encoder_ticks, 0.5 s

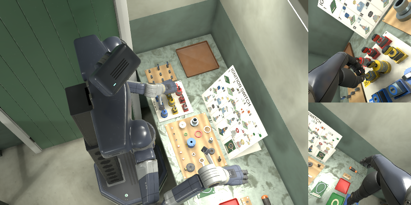R joints 92 80 -47 103 85 -97 5, 381 -446 445, 0 0 -100, 100 0 0, 96, tips 15 -12 123, 21 106 124, 4 106 125, -13 107 122, -28 104 102. L joints -24 -23 -6 115 -40 -67 30, 339 181 76, 4 36 -93, -100 -1 -4, 1, tips 15 -39 124, 24 -55 125, 6 -55 125, -10 -42 56, -22 -42 51. Torso joints 708. Base. Camera 23 -690 1838, 11 42 -90, 96 -29 -2
3097,2962,1514,3217,3016,942,2100,96,15,-12,123,21,106,124,4,106,125,-13,107,122,-28,104,102,1773,1783,1983,3356,1596,1282,2394,1,15,-39,124,24,-55,125,6,-55,125,-10,-42,56,-22,-42,51,708,0,0,2048

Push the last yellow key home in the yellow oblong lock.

3096,2962,1514,3217,3015,942,2101,96,15,-12,123,21,106,124,4,106,125,-13,107,122,-28,104,102,1776,1780,1986,3333,1591,1305,2409,0,16,-49,120,23,-50,123,6,-51,123,-10,-42,56,-21,-42,51,708,0,0,2048
